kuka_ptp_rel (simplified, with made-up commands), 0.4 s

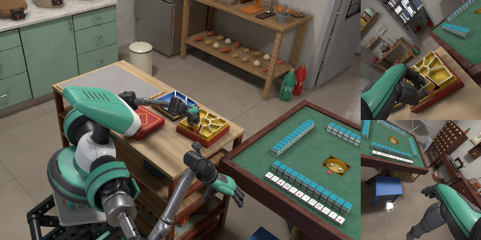R joints 128 95 -59 112 -93 108 -148, 393 -458 259, 1 1 -100, 94 -33 0, 96, tips 15 -12 123, 21 106 124, 4 106 125, -13 107 122, -28 104 102. L joints 97 36 -64 109 37 -108 76, 606 140 108, 18 9 -98, -89 -41 -20, 0, tips 15 -39 123, 24 -53 125, 6 -52 125, -10 -43 56, -22 -42 51. Torso joints 126. Base. Camera -144 -1143 1194, 38 72 -58, 90 -43 6

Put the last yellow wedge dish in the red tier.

L: PTP_REL {A1 -2.00, A2 1.43, A3 -0.84, A4 0.67, A5 -1.22, A6 3.09, A7 -1.29}
